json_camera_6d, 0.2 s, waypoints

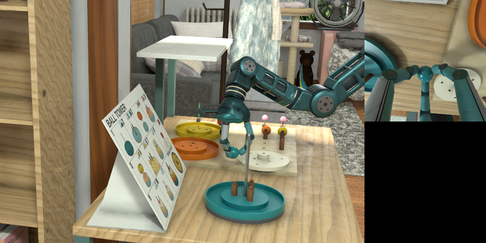R 150 85 1566, 3 97 25, 55 -23 80, 31, tips 0 -23 153, 21 12 152, -20 12 152. Base. Camera 585, 3 -96 -27
{"arm": {"position": [0.150, 0.085, 1.566], "rotation": [-0.832, -0.116, 0.542, 0.554, -0.226, 0.802], "gripper": 0.031, "thumb": [0.000, -0.023, 0.153], "index": [0.021, 0.012, 0.152], "middle": [-0.020, 0.012, 0.152]}, "base": [0.000, 0.000, 0.000]}

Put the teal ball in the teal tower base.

{"arm": {"position": [0.143, 0.102, 1.513], "rotation": [-0.874, -0.120, 0.471, 0.486, -0.221, 0.845], "gripper": 0.016, "thumb": [0.000, -0.014, 0.149], "index": [0.010, 0.006, 0.147], "middle": [-0.009, 0.005, 0.148]}, "base": [0.000, 0.000, 0.001]}
